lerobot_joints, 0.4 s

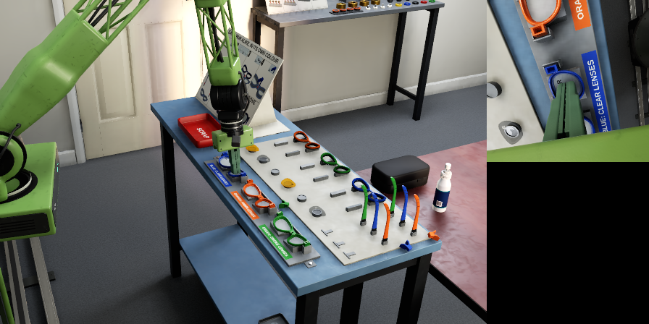R joints -13 43 127 -49 15 142, 683 90 868, 4 -19 -98, -99 -16 -1, 0. Torso joints 699. Base. Camera 342 -1297 1705, 22 85 -49, 97 -25 1
{"j1.pos": -12.5, "j2.pos": 43.2, "j3.pos": 127.2, "j4.pos": -49.2, "j5.pos": 14.8, "j6.pos": 141.9, "grip.pos": 0, "t1.pos": 699.0, "forward.pos": 0.0, "left.pos": 0.0, "turn_left.pos": 0.0}

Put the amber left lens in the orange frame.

{"j1.pos": -14.5, "j2.pos": 41.1, "j3.pos": 122.7, "j4.pos": -26.9, "j5.pos": 18.5, "j6.pos": 120.9, "grip.pos": 38, "t1.pos": 698.8, "forward.pos": 0.0, "left.pos": 0.0, "turn_left.pos": 0.0}
